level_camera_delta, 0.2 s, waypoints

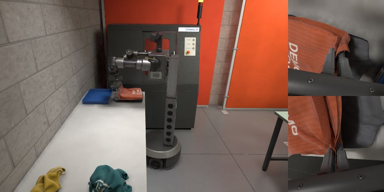R -273 821 2256, 39 92 0, -92 39 0, 7. L -272 822 2047, 38 92 0, -92 38 0, 8. Base. Camera 934, 0 39 92, 100 -1 0

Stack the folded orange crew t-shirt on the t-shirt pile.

R493512500500500499498 L493511500500499499498
